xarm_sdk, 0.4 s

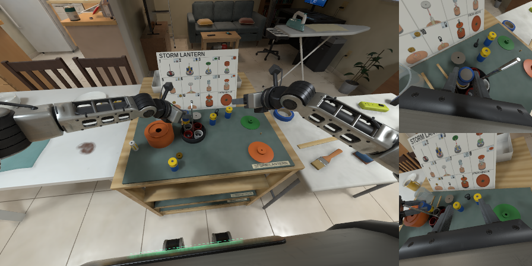R 535 -223 993, 74 33 -59, 31 -94 -15, 59. L 560 8 918, 48 -57 -67, -76 -65 2, 32. Base. Head -6 51. Camera 116 -8 1327, 63 -7 -78, -11 -99 0
right.set_servo_cartesian([534.5, -223.2, 992.7, -166.1, -52.6, 7.2])
right.set_gripper_position(458)
left.set_servo_cartesian([559.5, 7.8, 917.6, 178.6, -48.1, -48.3])
left.set_gripper_position(247)
base.move(0.0, 0.0, 0.0)
head.move(-6.1, 51.0)

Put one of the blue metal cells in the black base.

right.set_servo_cartesian([534.7, -223.4, 992.5, -166.0, -52.6, 7.1])
left.set_servo_cartesian([557.0, 2.2, 905.9, 180.0, -48.0, -49.7])
left.set_gripper_position(170)
base.move(-0.1, 0.0, 0.0)
